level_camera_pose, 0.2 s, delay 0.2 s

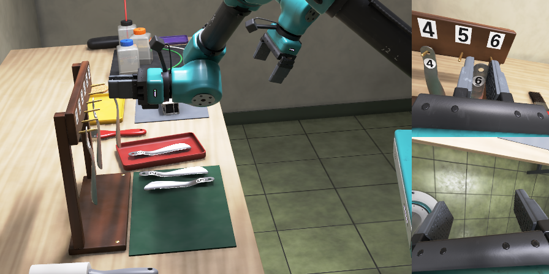R 134 548 1719, -45 87 18, -31 -34 89, 94. L -222 470 1389, -100 -5 -7, -7 0 100, 22. Camera 1512, -2 40 92, 100 6 0
R533637680455587518469466589094 L445618597400495493493500600022

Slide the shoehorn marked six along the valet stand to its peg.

L444618602400495493493500600001
